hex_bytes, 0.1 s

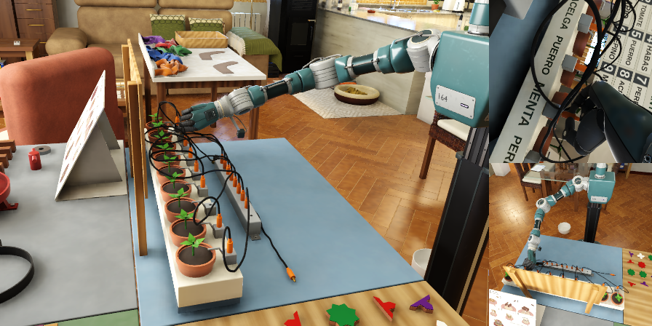R -193 492 1306, -88 38 29, -32 -3 -95, 0, tips 17 36 106, 19 56 108, 7 45 63, -10 43 55, -22 42 51. Base. Camera 1414, 2 42 91, 100 -5 0

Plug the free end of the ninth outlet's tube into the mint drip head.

8187FD8057E37FF7F8FFF800800800800800800800800800800800800800800800800800800
